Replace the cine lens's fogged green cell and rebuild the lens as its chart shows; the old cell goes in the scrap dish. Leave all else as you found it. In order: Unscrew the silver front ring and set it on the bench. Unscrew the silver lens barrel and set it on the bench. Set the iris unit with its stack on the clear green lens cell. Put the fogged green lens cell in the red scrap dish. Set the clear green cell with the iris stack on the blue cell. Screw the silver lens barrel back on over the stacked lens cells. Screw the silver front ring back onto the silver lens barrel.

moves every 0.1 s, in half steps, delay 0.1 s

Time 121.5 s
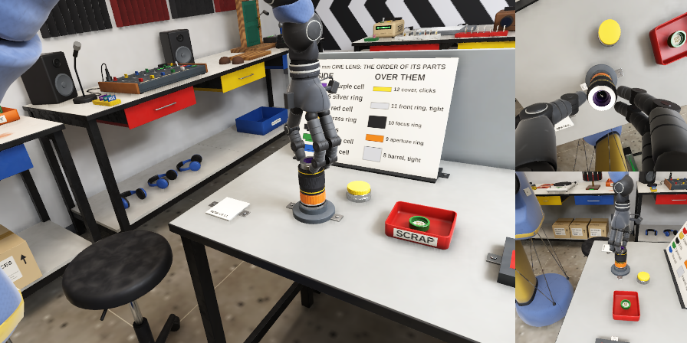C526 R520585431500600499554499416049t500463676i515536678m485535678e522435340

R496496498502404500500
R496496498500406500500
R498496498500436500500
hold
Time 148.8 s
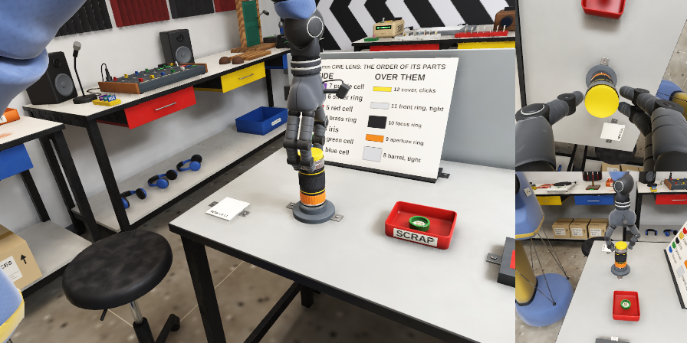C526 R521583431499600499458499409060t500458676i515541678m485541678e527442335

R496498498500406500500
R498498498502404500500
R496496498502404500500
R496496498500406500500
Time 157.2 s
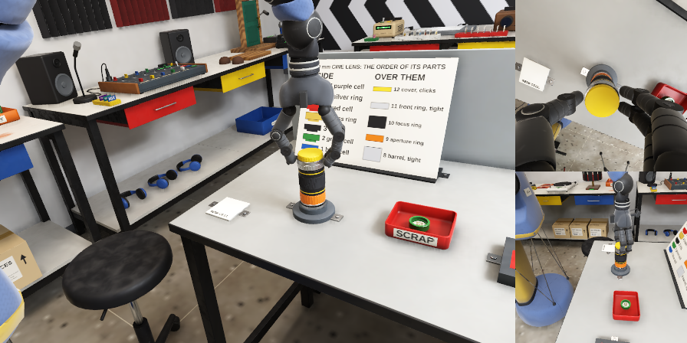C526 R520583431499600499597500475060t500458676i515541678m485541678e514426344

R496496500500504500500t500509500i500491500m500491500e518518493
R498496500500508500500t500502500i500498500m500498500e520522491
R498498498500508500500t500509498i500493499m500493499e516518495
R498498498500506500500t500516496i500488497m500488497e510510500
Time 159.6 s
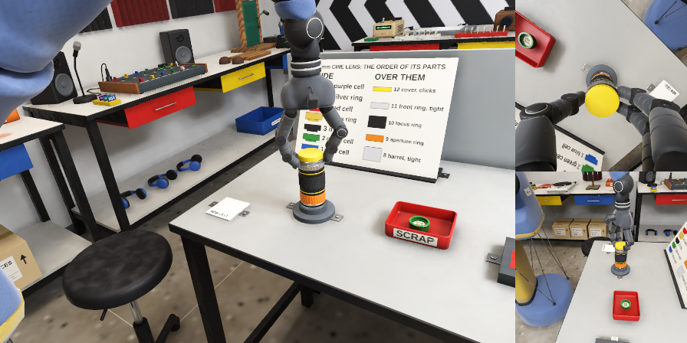C526 R521584431500600499401500515049t500464676i515535678m485535678e532450333

R498496496500594500500e514526495
R498496498498594500500
R496494498500594500500
R496494498500594500500
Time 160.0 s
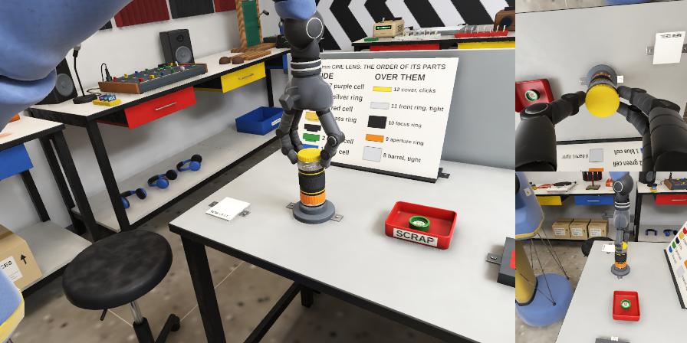C526 R520584431500600499435500576049t500464676i515536678m485535678e534454331

R498496498500594500500e512526496
R498496498500594500500
R498494498500590500500
R498494498500576500500
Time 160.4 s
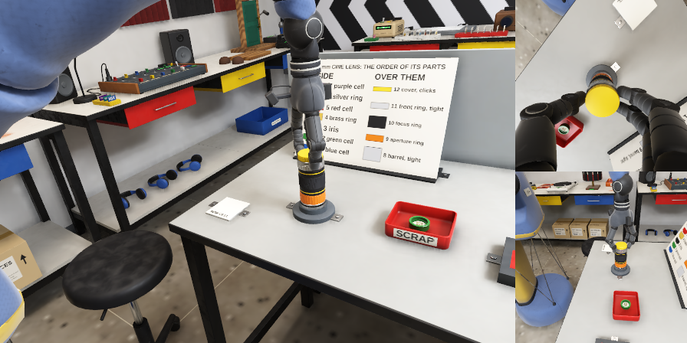C526 R520584430499600499500501600049t500464676i515535678m485536678e536458330

R498496500500556500500
R500496498500530500500
hold
R500498498500504500500
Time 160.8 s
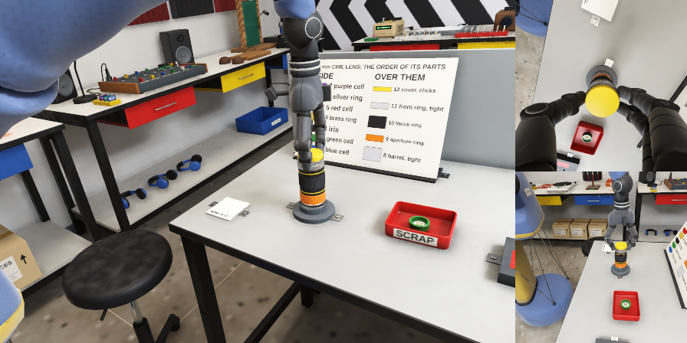C526 R520583431499600500532501595049t500464676i515535678m485536678e537459330

hold
R500496498t500515496i500488497m500487497
Rt500504499i500497499m500496499
R500494498t500499500i500501500m500501500
Rt500498500i500502500m500502500
R498494498t500497500i500503500m500503500
R498492500t500496500i500504500m500504500
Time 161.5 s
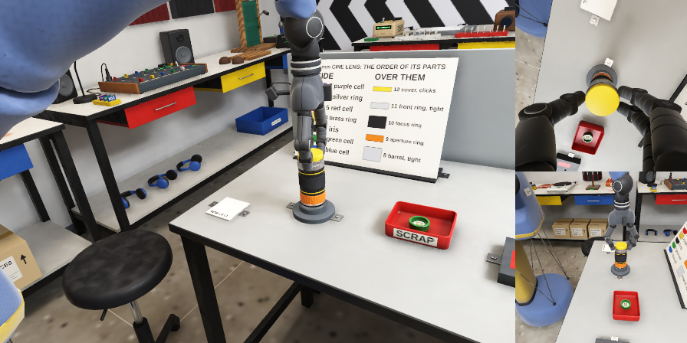C526 R520583430499600500533501594054t500462676i515538678m485538678e537460329

R498488500t500487500i500513500m500512500
R498476498t500480500i500520500m500519500
R496458498t500481500i500518500m500518500
R496440500t500489500e480458495
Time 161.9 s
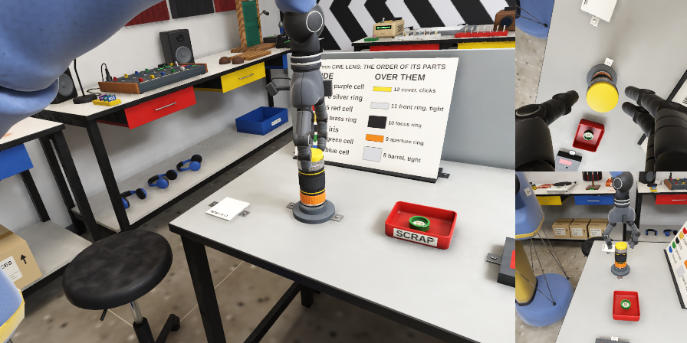C526 R520580430499600499533501594085t500446677i515554678m485553678e537459329

R496428500e474446495
R498422500
R498428500e474454493
R498440500e466446499
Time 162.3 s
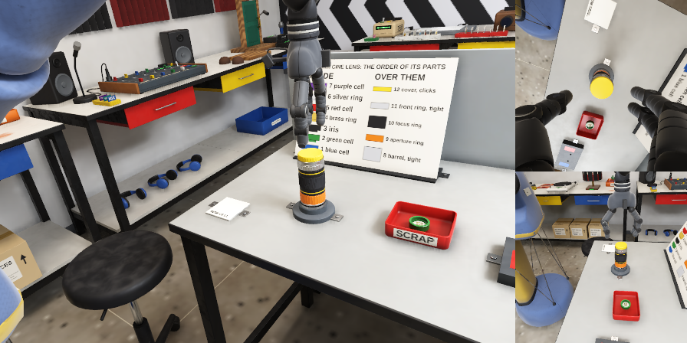C526 R520565431499600500533500594099t500439677i515560678m485560678e532449326

R496454498e474460501
R498474498e490486500
Re500502504
hold
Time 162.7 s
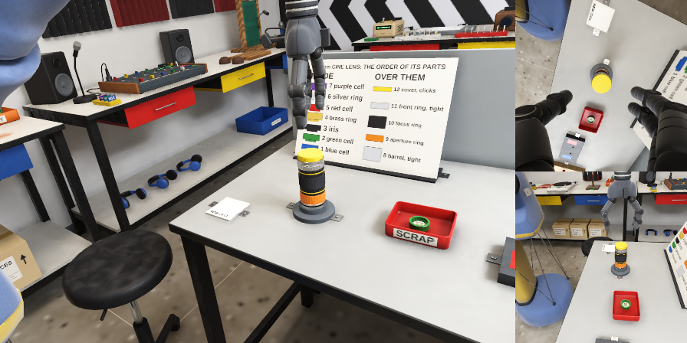C526 R520557431499600500533501594099t500439677i515560678m485560678e526440325

hold
hold
hold
R496496498
hold
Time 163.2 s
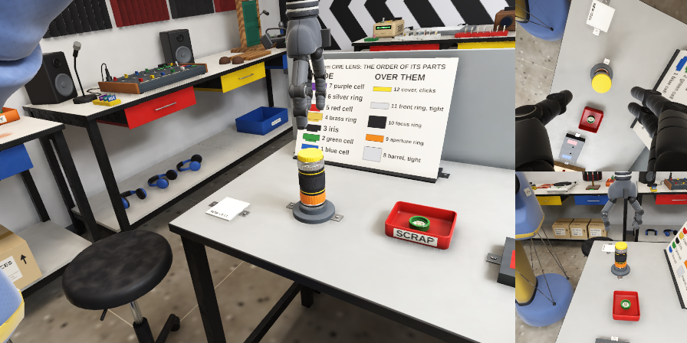C526 R520557431499600499533501594099t500439677i515560678m485560678e526440325

hold
hold
hold
hold
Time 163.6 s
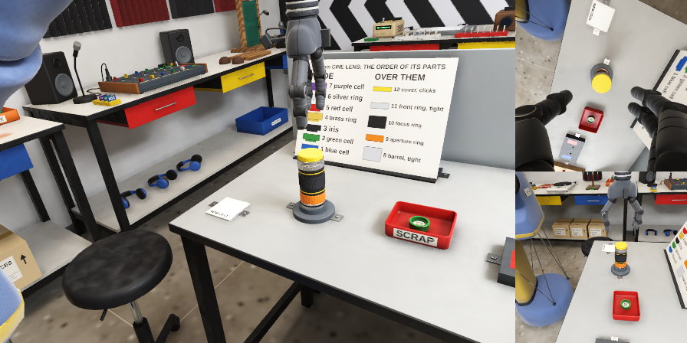C526 R520557431499600500533501594099t500439677i515560678m485560678e527440325

hold
hold
hold
